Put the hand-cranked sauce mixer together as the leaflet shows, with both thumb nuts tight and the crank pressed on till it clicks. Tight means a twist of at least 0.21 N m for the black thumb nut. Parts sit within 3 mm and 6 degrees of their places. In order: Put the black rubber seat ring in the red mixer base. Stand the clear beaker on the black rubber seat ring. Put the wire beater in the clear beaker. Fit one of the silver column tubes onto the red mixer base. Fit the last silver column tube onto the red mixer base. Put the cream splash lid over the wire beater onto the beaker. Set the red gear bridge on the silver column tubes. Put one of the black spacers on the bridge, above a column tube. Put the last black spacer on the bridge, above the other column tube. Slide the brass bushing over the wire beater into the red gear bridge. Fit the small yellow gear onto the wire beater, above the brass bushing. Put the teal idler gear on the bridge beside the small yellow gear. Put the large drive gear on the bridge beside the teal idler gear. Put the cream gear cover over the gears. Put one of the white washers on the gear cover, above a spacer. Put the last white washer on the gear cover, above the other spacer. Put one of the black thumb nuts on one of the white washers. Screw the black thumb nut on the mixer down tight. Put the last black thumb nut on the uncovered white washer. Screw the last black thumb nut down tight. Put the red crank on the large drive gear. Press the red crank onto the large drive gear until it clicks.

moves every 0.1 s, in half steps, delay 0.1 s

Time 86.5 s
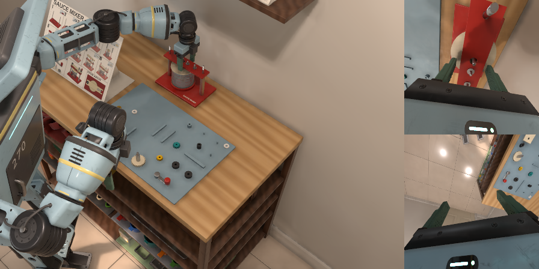C550 R454768432499600501515499599110e419747372 L499831614499600500563501578068e425770596

L498422500e496462503
L499414496502504502464e500464498
L505430475505514503500e507470493
L507458451507526507500
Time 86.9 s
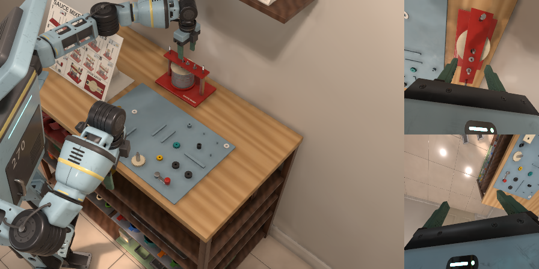C550 R454768432500600501515499599110e419746372 L499816613499600501564500576055e424764596

L513480434507532509500
L514504421509534509500
L515524415509534507500
L514532413509532507500
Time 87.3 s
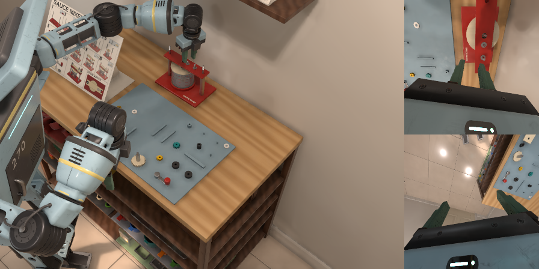C550 R454768432499600501515499599110e419747372 L502813598494599508581500559032e427762593

L514536413511532507500
L516540409511534505500e528508466
L516540409509532505500e529506462
L516540411509532505500
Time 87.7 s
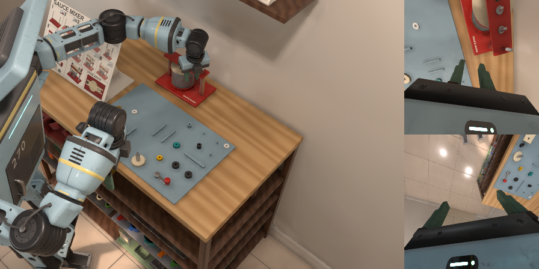C550 R454768432500600501515499599110e419746372 L505822578493598518593500536032e433764587

L516540411510532503500
L516538409510532501500
L516540409512532500500
L514542411512532500500
